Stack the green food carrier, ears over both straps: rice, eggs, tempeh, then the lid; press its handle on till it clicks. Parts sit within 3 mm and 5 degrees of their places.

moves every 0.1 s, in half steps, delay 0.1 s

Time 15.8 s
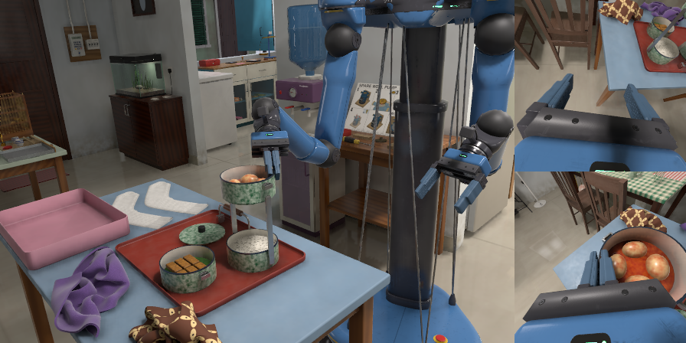C519 R504588498504554416400497493007e550603591 L594599473432562461450500587094e663606557

R501518503
R501514503
R502512501
R500510500
R499506502
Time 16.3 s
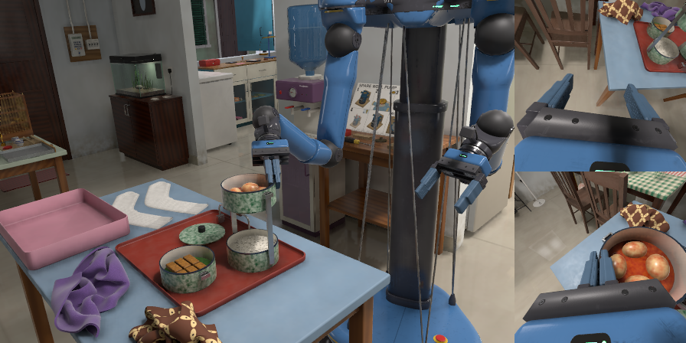C519 R504594498504554416400497493007e552604594 L595599473432562461450500587094e663606557

hold
R502498501
hold
hold
R501518503
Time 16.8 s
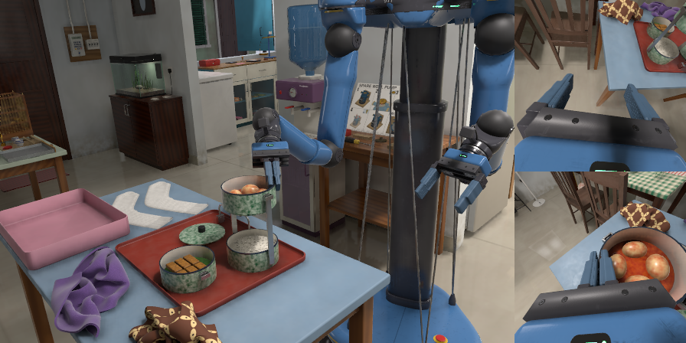C519 R504595498504554416400497493007e553604594 L595599473432562461450500587094e663606557

R501540503
R499558502
R499566502
R502562501
R501552503
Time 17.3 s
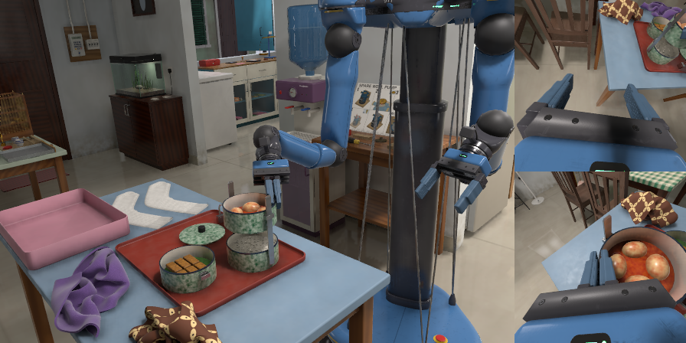C519 R504609498504553416400497493007e557605598 L595599473432562461450500587094e663606557

R499540502
R499532502
R502524501
R502518501
R501512503
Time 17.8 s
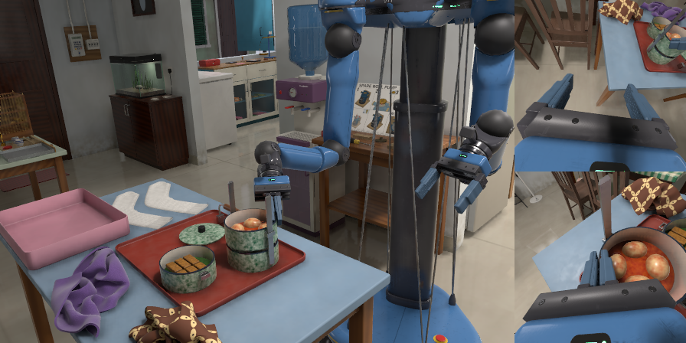C519 R504620498504554416400497493007e560605600 L595599473432562461450500587094e663606557

R499508502
hold
hold
R502500501500500500513
hold
hold
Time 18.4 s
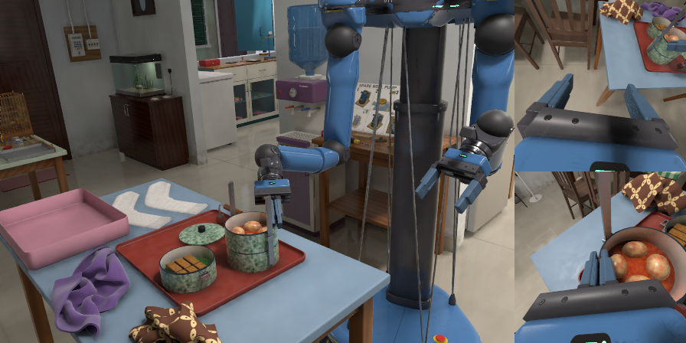C519 R504621498504554416400497493007e560606600 L595599473432562461450500587094e663606557

hold
R500500500
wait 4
R500500500
hold
hold
R499476502
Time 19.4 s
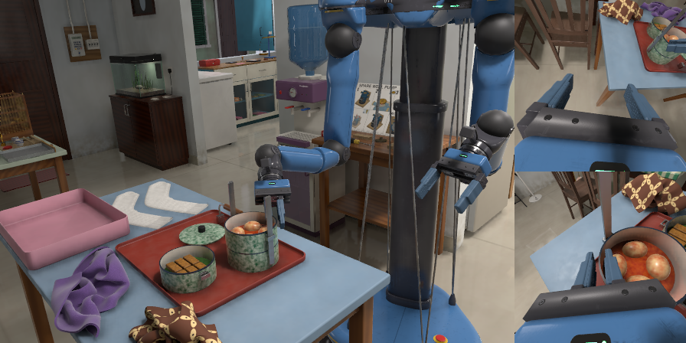C519 R504621498504554416400497493020e560606601 L595599473432562461450500587094e663606557

R499450502500498500500
R494426499500492500500
R488412498500486500500
R472408497500478500500
R459414492501474498500
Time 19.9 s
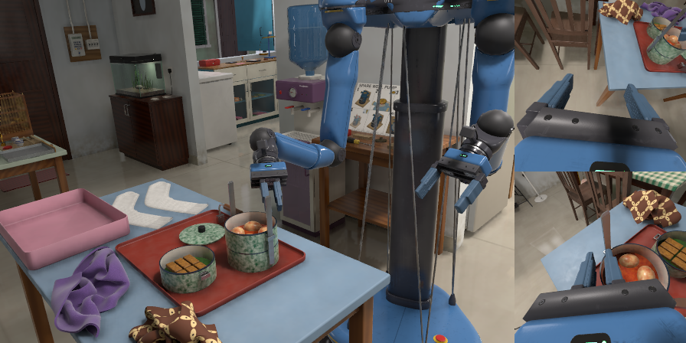C519 R503606498509554416401496488020e554604596 L595599473432562461450500587094e663606557

R444426481501470498500
R436444471501466498500
R447480451501466498500
R471514432501468498500
R504542425503470499500
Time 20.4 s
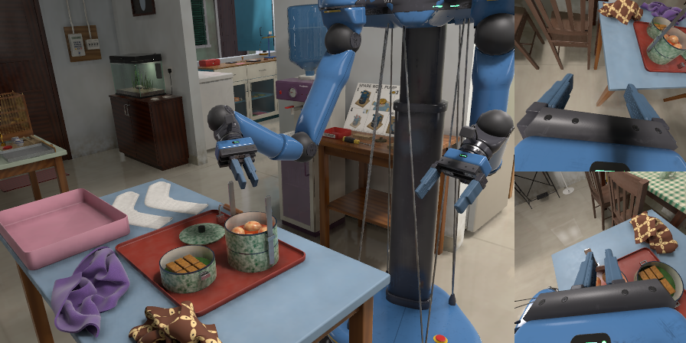C519 R488591489536554424410498456020e525589576 L595599473432562461450500587094e663606557

R531556430502472501500
R543558441500478500500
R544552456500484500500
R535544469502490501500
R524534481502496501500
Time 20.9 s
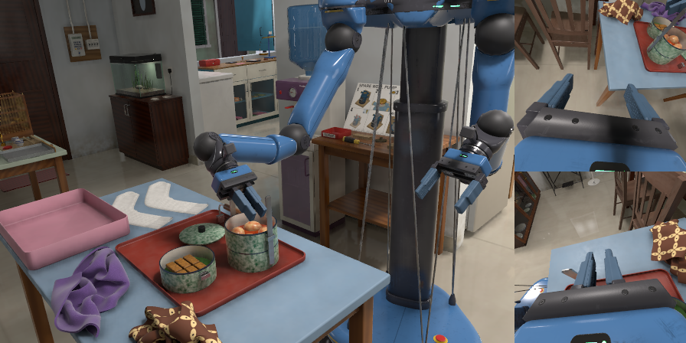C519 R495603474552554434421499438020e523583567 L595599473432562461450500587094e663606557

R512518490500498500500
hold
hold
hold
B500497500
B500488500
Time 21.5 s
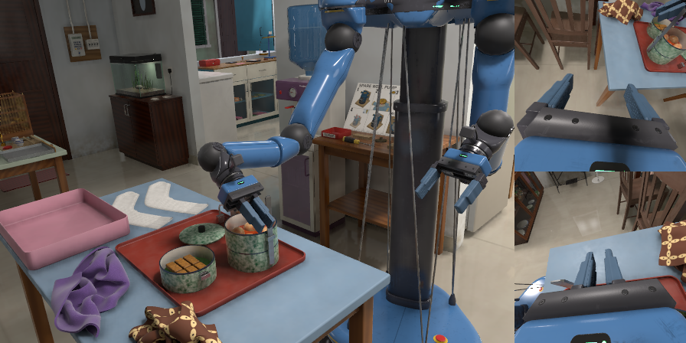C519 R498607471553554435423500436020e524583565 L595599473432562461450500587094e663606557

R499500502 B500475500
B500463499
B500454499
B500450499
B500450499
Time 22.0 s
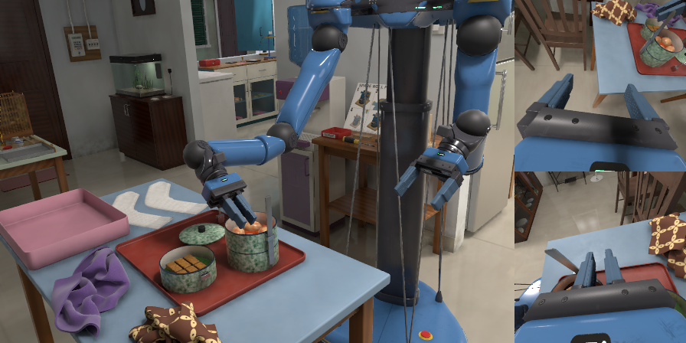C519 R482608480553555435423500436020e505583575 L578599482432562461450500587094e644606567

B500454499
B500461500
B500472500
B500484500
hold
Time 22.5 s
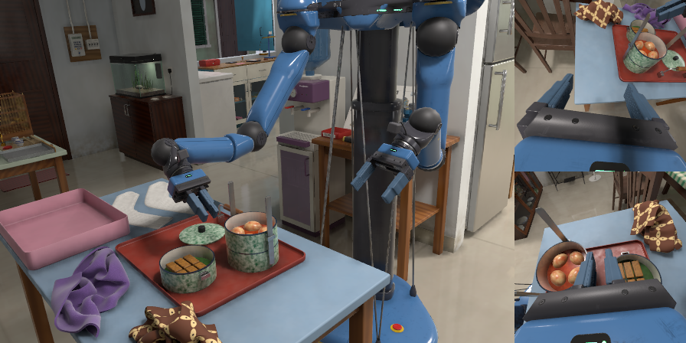C519 R463608491553554435423500437020e490583584 L560599492432562461450500587094e629606576

hold
hold
hold
hold
hold
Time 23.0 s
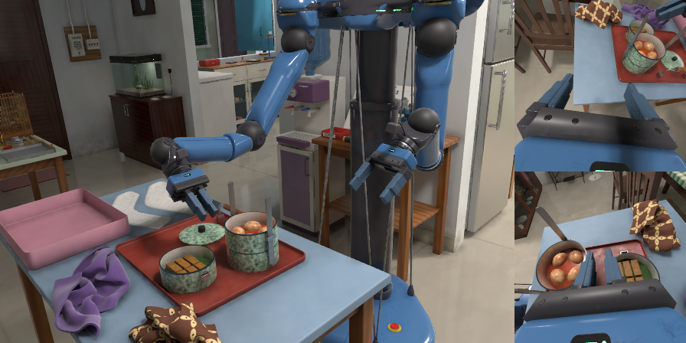C519 R464607491553555435423500436020e489583584 L560599492432561461450500587094e628606576

hold
hold
hold
R503520499
R503542499
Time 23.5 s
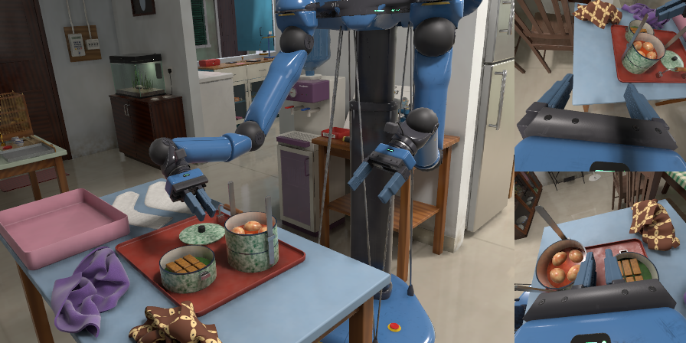C519 R463608491553555435423500437020e489583585 L559599492432562461450500587094e628606576

R503560499
R502570496
R502568496
R503560499
R502548501
